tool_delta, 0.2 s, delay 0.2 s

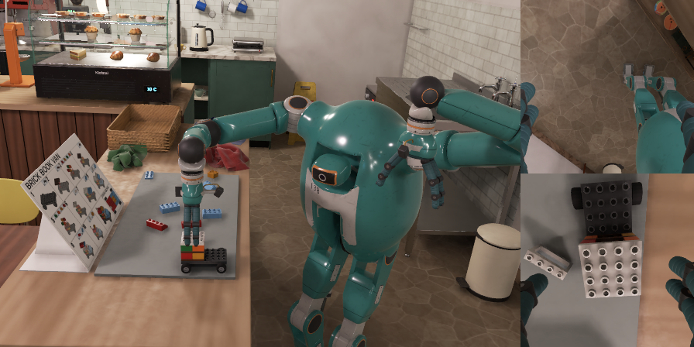R -154 681 1190, 1 100 1, 5 1 -100, 113, tips 0 -66 146, 12 65 147, -12 64 147. L 372 467 1037, 0 100 0, -72 0 69, 126, tips 0 75 145, 12 -74 147, -12 -74 147. Base. Camera 807, 2 39 92, 100 -5 0

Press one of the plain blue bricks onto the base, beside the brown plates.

R512419488499501542474t500510500i500483500m500482500 L500500500 B500500500
